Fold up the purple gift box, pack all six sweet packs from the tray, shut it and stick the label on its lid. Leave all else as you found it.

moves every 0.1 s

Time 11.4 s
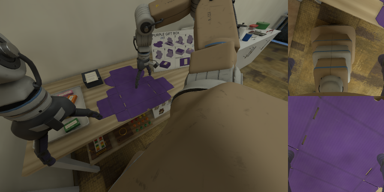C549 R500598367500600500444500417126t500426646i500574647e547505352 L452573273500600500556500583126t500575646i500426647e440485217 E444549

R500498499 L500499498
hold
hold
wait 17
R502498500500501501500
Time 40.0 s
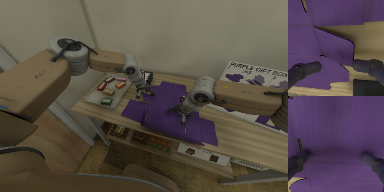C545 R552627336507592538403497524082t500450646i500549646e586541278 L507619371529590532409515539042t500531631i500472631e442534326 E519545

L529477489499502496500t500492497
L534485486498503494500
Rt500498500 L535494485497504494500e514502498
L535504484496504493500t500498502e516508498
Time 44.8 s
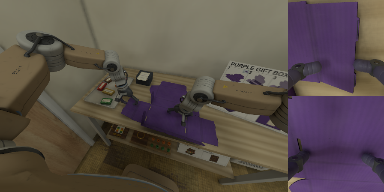C545 R552627336507592538403498524082t500450645i500548645e586541278 L478622352517599500407516533044t500533632i500472631e425530325 E519545

L520479492t500490497
L524482491499501499500
L528486489t500488496
L527489489t500494501i500492506
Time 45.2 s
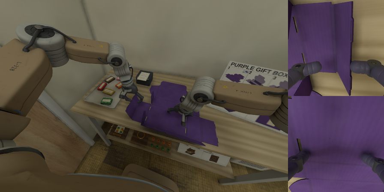C545 R553627336507592538403498524081t500450645i500548645e586541278 L486614349517599499407516534037t500525627i500472631e429525325 E519545

L513482494t500504510i500490507
L494474501t500510511
L475488508t500510507i500496503e479491496
L465513511t500507501
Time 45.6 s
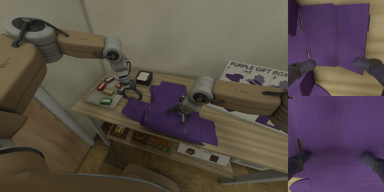C545 R552627336507592538403498524082t500451645i500549645e585541278 L481610350518598499408517534056t500535638i500462638e426522324 E519545

L472535509t500505500
L487542504
L502536499t500501500
L511524495
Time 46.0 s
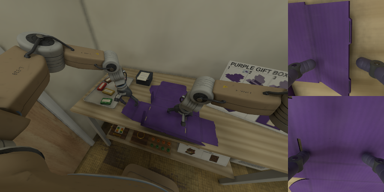C545 R552627336507592538403498524082t500450645i500548645e585541278 L477625352518598498408517534059t500538638i500462638e424531325 E519545

L521510491
L530501488
L537493486
L537488486e528493500
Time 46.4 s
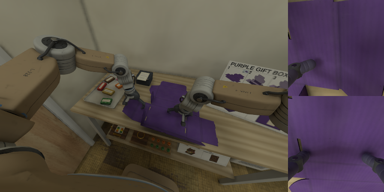C545 R552627336507592538403498524082t500450645i500548645e585541278 L489626347518598499408517534059t500538638i500462638e432533326 E519545

L529479489
L520472492
L521469492
L525471490t500494500
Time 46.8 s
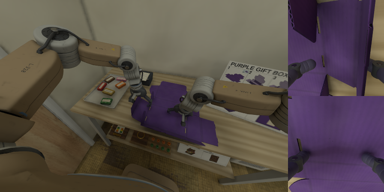C545 R552627336507592538403498524082t500450645i500548645e585541278 L498615344518598499407517534064t500543638i500462638e439527325 E519545

L532474488t500493499
L535480487t500492499
L535488487
L532494488t500494500
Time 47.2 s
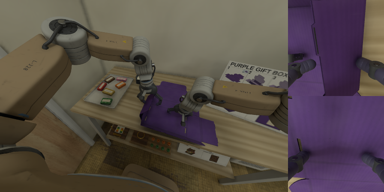C545 R552627336507592538403498524082t500450645i500548645e585541278 L511607340517599499407516534058t500537637i500462638e449522323 E519545

L521500492
hold
L488502503t500500501
L471502510t500501501e473499506
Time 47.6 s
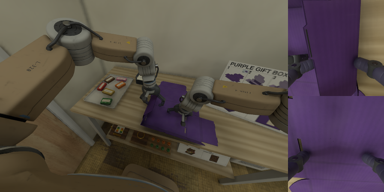C545 R552627336507592538403498524082t500451645i500549645e584541278 L511608339518598499407517534055t500534637i500462638e452523322 E519545

L457500515t500502501e461496506
L452495517
L465482511t500502500
L481470506t500502500
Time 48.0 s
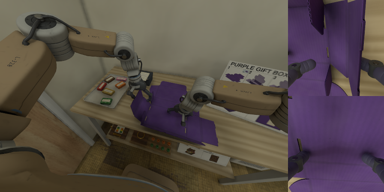C545 R552627336507592538403498524082t500450645i500548645e585541278 L496603345519598499408518534058t500537638i500462638e437520324 E519545

L492463502
L494465501
L497478500
L499491500
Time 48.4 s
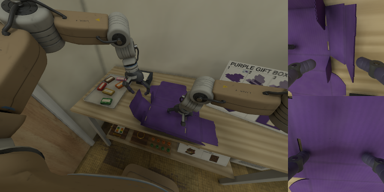C545 R552627336507592538403498524082t500450645i500548645e585541278 L493592346518598499408518534059t500538638i500462638e433513321 E519545

hold
hold
L519500493505502503500t500502503i500497504
L537501488510504506500t500502504
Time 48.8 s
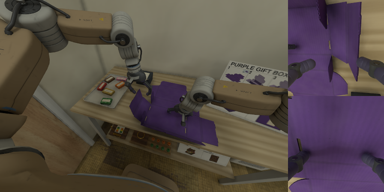C545 R552627336507592538403498524082t500450645i500548645e585541278 L498593345516599502408514536062t500539640i500460640e437513321 E519545

L547502484513506508500t500502503e557490488
L545503485512505508500e556494485
L536512487508504505500e545505489
L526522490t500501500e529515496
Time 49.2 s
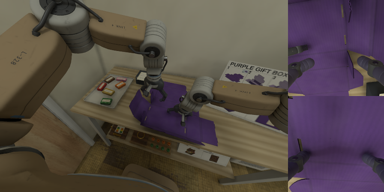C545 R552627336507592538403498524082t500451645i500549645e584541278 L514597340507599515410500543065t500541642i500459642e457511316 E519545

L521528492
L519528493
L512530495
L504532497
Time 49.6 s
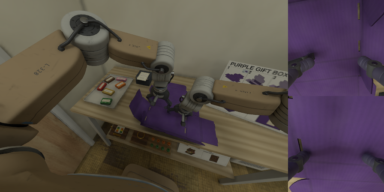C545 R552627336507592538403498524082t500451645i500549645e584541278 L520609338507599515410500543066t500541642i500459642e466520316 E519545

L500533499
L499534499
L500531499
L500529499
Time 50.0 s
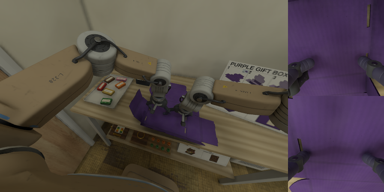C545 R552627336507592538403498524082t500451645i500549645e585541278 L520623337507599515410500543066t500541642i500459642e468529317 E519545

L500525499
R501509496 L499519500
R501499496t500500501i500500502 L499511500
R502486495t500502501i500498502 Lt500500501
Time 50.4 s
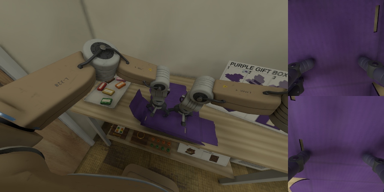C545 R552627336507592538403498524082t500451646i500550646e585541278 L521628338507599516410500543066t500542641i500459641e469534318 E519545

R506472491498502500500i500494501 Li500500502
R510463486497506503500t500508500i500485499 Lt500500502
R513462482497508504500t500515499i500476497e516470492 Li500500503
R513465479497510505500t500501500i500497500e516464489 Lt500500502e501504499
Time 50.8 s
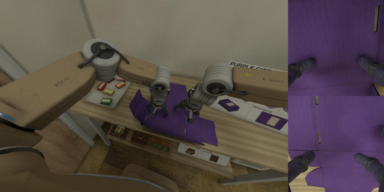C545 R556613330507594534405495531053t500462646i500532645e590532276 L520628338507599516410500543066t500542641i500460641e469533318 E519545

R516474463494517509500t500508499i500489496e525466483 Lt500499502i500499503
R518486446492524513500t500498493i500507493e536476477 Lt500499502i500499503
R519491435490528515500i500505493e544484471 Li500499503
R517494437490528515500t500498493i500507494e544494469 Lt500500502i500499503
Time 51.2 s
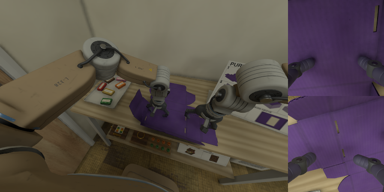C545 R563607308499597524423484562058t500461640i500535639e604522267 L520628338507599516410500543066t500542642i500460642e469533318 E519545

R507498452491526514500t500504499i500496499e533502476
R496502470492523513500t500514498i500482496
R490505480492521512500t500501499i500501500 Li500498503
R490504483493519510500t500501501i500496498
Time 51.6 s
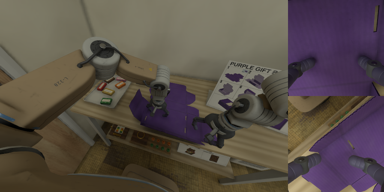C545 R562608296489598517447480582039t500470638i500526637e614524260 L520627338507599516410500543065t500542642i500460642e469532318 E519545

R494502489496512506500t500491501i500511501 Lt500499501i500497503
R497500495498504503500t500496499i500507500
hold
R499499500500500500500
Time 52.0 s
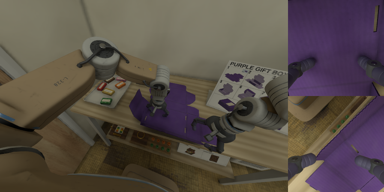C545 R561609293485598514458480588057t500463637i500536637e616525258 L520627338507599515410500543065t500542643i500460643e469532318 E519545

hold
Li500496503
hold
Li500496502
R499499501
R498499502 Li500495502
hold
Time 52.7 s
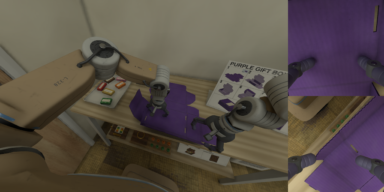C545 R561609293485598515458480588057t500463637i500537637e616525259 L520627338507599515410500543065t500541642i500460643e469532318 E519545

hold
hold
R501516502
R502532504 Lt500499500i500495502
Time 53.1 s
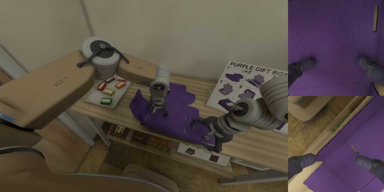C545 R561613294485598514458480588058t500463637i500537637e616527259 L520627338507599516410500543065t500541642i500459643e469532318 E519545

R504537509
R506530515t500502497i500498496
R510518523t500503498i500497499e497510505 Lt500500501
R511506531t500506498i500492499e494501507
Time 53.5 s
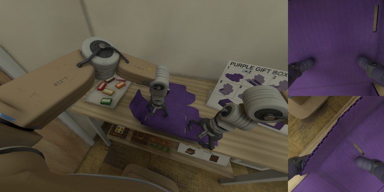C545 R565624302485598514458481588053t500464635i500534635e615536261 L520628338508599515410500543065t500541642i500459642e468533318 E519545

R503492538t500506498i500492499
R490483539t500506498i500492499
R477486534501497499500t500505498i500494498
R467495524501493499500t500505498i500495498
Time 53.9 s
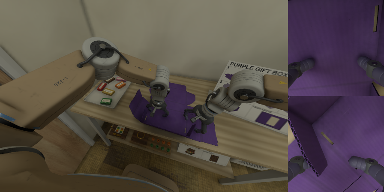C545 R559620316485598514455481587039t500470633i500526634e606533268 L520628338507599515410500543065t500541642i500459642e469533318 E519545

R461501511503487498500t500504498i500495498 Li500494503
R457504501504481497500t500510494i500490492
R459512489504478496500t500505498i500500498
R463519481504477497500t500503498i500502499e480505509
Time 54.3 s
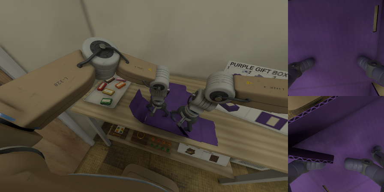C545 R543624315485598514432480571025t500478629i500520629e594535275 L520628338508599515410500543065t500541642i500459642e469533318 E519545

R473515479503482498500e488505506
R483506483502488499500t500499500e494501503
R491501490501494499500e497501502
R498498497t500498501i500503500 Lt500501502
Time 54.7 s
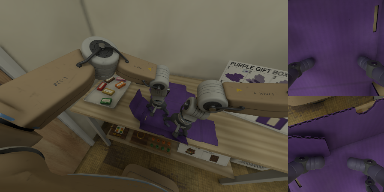C545 R537626310486598514421480558030t500477629i500523630e590534276 L520627338508599515410500543065t500541642i500459642e468532318 E519545

R511489511500502501500
R526479522499505501500t500494502i500505500
R539475521499505501500t500494501
R544478513499504501500t500497500i500502500
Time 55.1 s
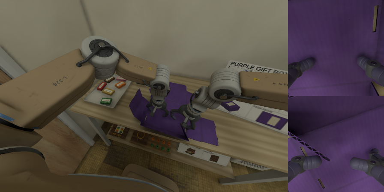C545 R548618317485598514425479563040t500471631i500527631e594531274 L520627338507599515410500543065t500541642i500459643e469532318 E519545

R540486508
R534496505500500500500e518494490
R530501504500498499500
R528501506502497498500
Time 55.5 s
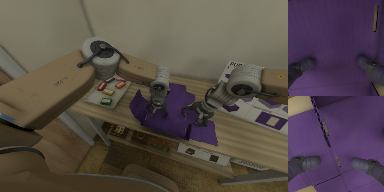C545 R563617320485598514424479562040t500471630i500528631e603529269 L520628338507599515410500543065t500541643i500459643e469533318 E519545

R530501516508493494500 Lt500502500
R531500528515488490500
R532499535520485487500
R532499536520485487500 Li500493502
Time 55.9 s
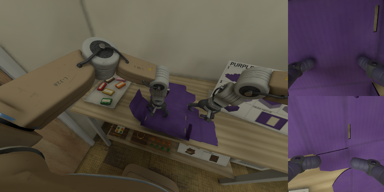C545 R576618332494594533412479543040t500471630i500528631e606529267 L520628338508599515410501543065t500542642i500460643e468533318 E519545

R533500535520486487500
R531500533519487488500e509506495
R520499521513491492500
Lt500501502i500493503
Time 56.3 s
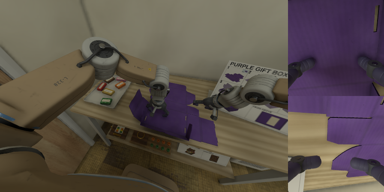C545 R587618343500586551404485525040t500471630i500528631e610531265 L520628338508599515410500543066t500542642i500460642e468532318 E519545

Li500492503
R499499500
hold
R499502500
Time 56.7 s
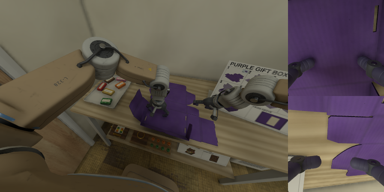C545 R587618343500586552404485525040t500471630i500528631e610531265 L520628338507599515410500543065t500541642i500459642e468532318 E519545

R497517500501500499500
R496532500 Lt500502501
R496533500
R496523501
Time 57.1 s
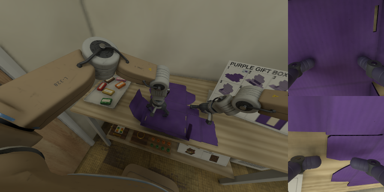C545 R586629344500585552404485525040t500471630i500528631e609538266 L520628338507599515410500543065t500541642i500459642e468532318 E519545

R496512501
R495505501
R493504501t500500501
R491504501 Li500491502
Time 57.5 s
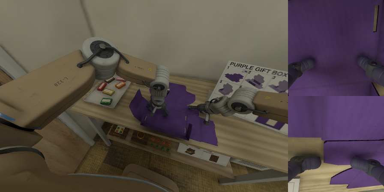C545 R585630345501585553404486525039t500472628i500528631e607540268 L520628338508599515410500543065t500541642i500459643e469533318 E519545

R490503501
R491503501t500500502
R492502501t500501503
R493500501
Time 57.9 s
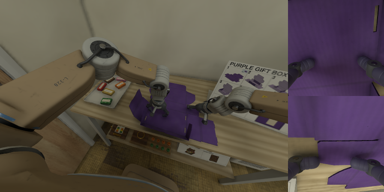C545 R583630345502585552404487525042t500469630i500528631e606540269 L520628338507599515410500543065t500541642i500459642e468533318 E519545

R494496501
R495491501t500504502
R494485502t500506500e501489499
R493480502t500507499e500486500
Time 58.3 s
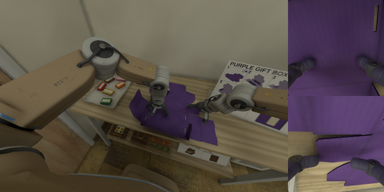C545 R582627345501585552404486525043t500468633i500528631e606538268 L520628338507599515410500543065t500541642i500459642e468532318 E519545

R489477503t500508498e496486502 L499510499500500500500i500490502
R483475505t500508497e493486502
R476475507501499503500t500509496e490487505 Lt500502501
R469478509501498504500t500510496
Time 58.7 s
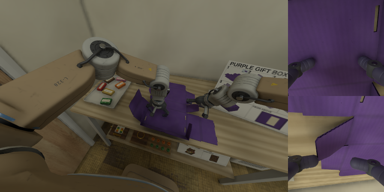C545 R577616347500585553404485525043t500468631i500528631e604532269 L520628338507599516409500542066t500542642i500460642e468533318 E519545

R463485510502496506500t500511496
R459495510502495507500t500510497
R460506509502495508500t500506500 Li500489503
R464513508502495508500t500500503
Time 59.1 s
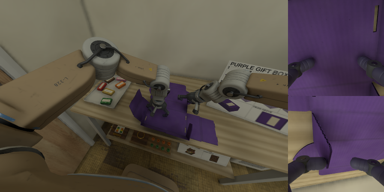C545 R562615352490583555405476518032t500479627i500528631e599532272 L521628338507599515410500543066t500541642i500459642e469532317 E519545

R467516510503496508500t500498503 Lt500502501i500489503
R470522509503496507500t500497503
R477525506503497506500t500496502
R485523504502498505500t500496501
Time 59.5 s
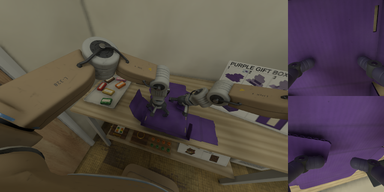C545 R551624355479580557407467513036t500475630i500528631e595542274 L521627338508599515410500543066t500541642i500459642e469532318 E519545

R493515501t500496501
R499504499t500496501e498501501
R507488496500500499500
R518473493499501497500t500495502 Li500488502
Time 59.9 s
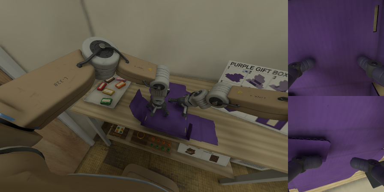C545 R552623355479579557407467512039t500472631i500528631e594543274 L521627338508599515410500543066t500541642i500459643e469532318 E519545

R530469490498503496500
R537475487497504495500t500499500
R539477484497504494500t500501499
R539477480496504493500t500502499
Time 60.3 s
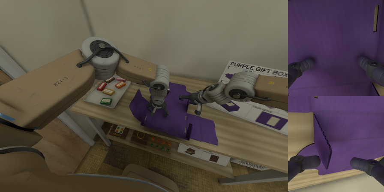C545 R567613349488582555405474518041t500470630i500528631e603533270 L520627338508599515410500543066t500541642i500459642e468532318 E519545

R536487471492503496500e518479485 Lt500502502
R533499462486502499500
R530506457483501502500 Li500488502
R530508456483501502500
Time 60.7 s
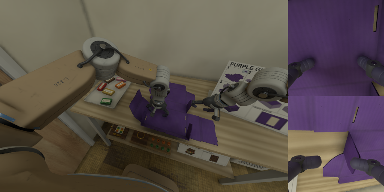C545 R581613333490591540405479525039t500472630i500528631e611527263 L520628338507599516409500543065t500541642i500459642e469533318 E519545

R530508456483501502500
R529507456482501503500
R529507456482501503500
R528507459484501502500e509496489 Lt500503501
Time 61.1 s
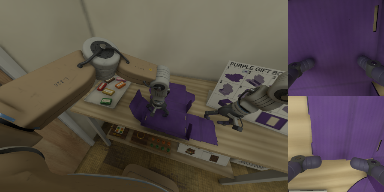C545 R591616317487597521406481530039t500472630i500528631e618526256 L520628338507599516409500543065t500541643i500459642e469533318 E519545

R518504473489501501500
Li500487502
R500499498498500500500
hold
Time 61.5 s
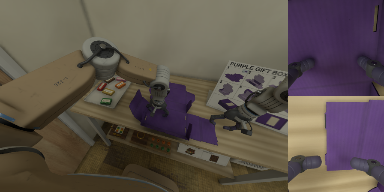C545 R596618310486598511407483532039t500472630i500528631e620525254 L520628338507599516410500543065t500541642i500459642e469533318 E519545

R499502500
R499517501500499500500
R498532502499498500500
R498532502 Lt500503500
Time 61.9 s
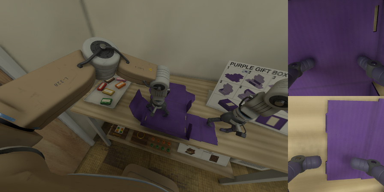C545 R596627311485598510406483531039t500472630i500528631e619530257 L520628338507599516410500543065t500542642i500459642e469533318 E519545

R496523502 Li500486502
R496512501
R495505501 Lt500502501
R493503501
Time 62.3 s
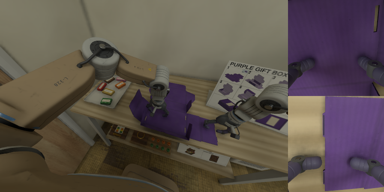C545 R595631312486598510406483531039t500472628i500528631e617534259 L520628338508598515410500543066t500542642i500460642e468533318 E519545

R491502502t500499502
R491502502
R492501502 Li500485502
R493500502t500500503
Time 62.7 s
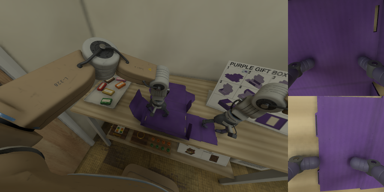C545 R593631312487599510406484531042t500469629i500528631e616534260 L520628338508599515410500543066t500542642i500459642e468533318 E519545

R494499501
R495495501t500503502
R496490501t500504502
R495485501t500506500 Lt500502502
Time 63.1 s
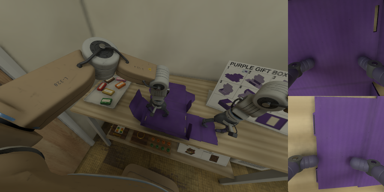C545 R592629312486599510406484531044t500467632i500528631e616533260 L520628338508599515410500543066t500542642i500459642e468533318 E519545

R492481502t500507499
R488479503t500508497
R484478505t500509496 Li500484502
R479479507t500511495e490487506
